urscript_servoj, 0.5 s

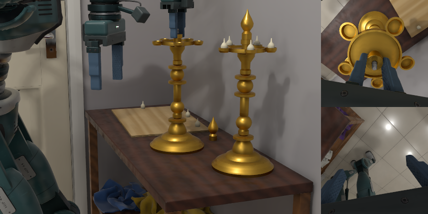R joints 95 95 -88 129 -86 95 -127, 301 -389 1020, 1 0 -100, -33 -94 -1, 110. L joints 94 27 -81 88 93 -101 -158, 493 100 1071, 1 -1 -100, 64 77 0, 27. Torso joints 424. Base. Camera 341 -1462 1199, 6 97 -22, 100 -7 0
servoj([1.6586, 1.6656, -1.5443, 2.2535, -1.5049, 1.6579, -2.2137]) # right
rq_move(0) # right
servoj([1.6359, 0.4680, -1.4105, 1.5337, 1.6207, -1.7541, -2.7567]) # left
rq_move(192) # left
set_torso([0.424])
set_base([0.000, 0.000, 0.0000])

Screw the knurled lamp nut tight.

servoj([1.6354, 0.4716, -1.4098, 1.5350, 1.6204, -1.7547, -2.7405]) # left
rq_move(166) # left
set_base([0.000, 0.000, 0.0001])
